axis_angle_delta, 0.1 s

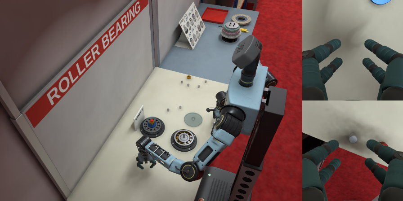R 163 -183 44, 0 0 -100, 42 -91 0, 43, tips 18 -30 131, 19 30 131, -19 30 131, -19 -30 131. L 470 331 83, 0 0 -100, -87 -49 0, 37, tips 18 27 131, 19 -27 131, -19 -26 131, -19 26 131. Base. Camera 49 1047 1499, 31 -62 -72, -92 -40 -5

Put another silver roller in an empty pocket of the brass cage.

right position: 0.0 0.0 -0.4; gripper: 3.9; thumb: 0.0 0.6 0.0; index: 0.0 -0.5 0.0; middle: 0.0 -0.5 0.0; ring: 0.0 0.6 0.0
left position: 0.0 0.0 0.0; gripper: 3.7; index: 0.0 0.0 0.0; middle: 0.0 0.0 0.0; ring: 0.0 0.0 0.0
base: 0.0 0.0 0.0
